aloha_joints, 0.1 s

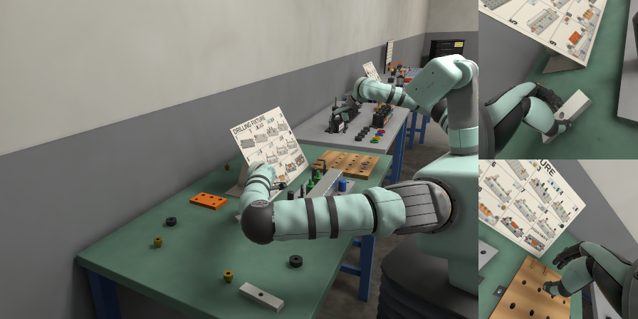R joints 91 77 -55 92 106 -89 59, 618 -299 193, 0 0 -100, 100 8 0, 34, tips 13 16 104, 20 63 106, 6 63 105. L joints 73 69 -59 103 80 -68 61, 598 223 15, 0 -1 -100, -97 26 -1, 22, tips 13 -20 104, 19 -55 105, 7 -55 105. Torso joints 174. Base. Camera -171 914 589, 72 -61 -34, -66 -75 -4
[1.267, 1.199, -1.034, 1.801, 1.392, -1.185, 1.063, 0.27, 0.013, -0.020, 0.104, 0.019, -0.055, 0.105, 0.007, -0.055, 0.105, 1.590, 1.342, -0.963, 1.598, 1.845, -1.548, 1.032, 0.42, 0.013, 0.016, 0.104, 0.020, 0.063, 0.106, 0.006, 0.063, 0.105, 0.174, 0.000, 0.000, 0.000]

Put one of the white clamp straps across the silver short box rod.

[1.268, 1.203, -1.033, 1.805, 1.395, -1.187, 1.065, 0.08, 0.018, -0.058, 0.086, 0.018, -0.035, 0.097, 0.005, -0.035, 0.096, 1.590, 1.342, -0.963, 1.598, 1.845, -1.548, 1.032, 0.42, 0.012, 0.016, 0.104, 0.020, 0.062, 0.106, 0.006, 0.062, 0.105, 0.174, 0.000, 0.000, 0.000]
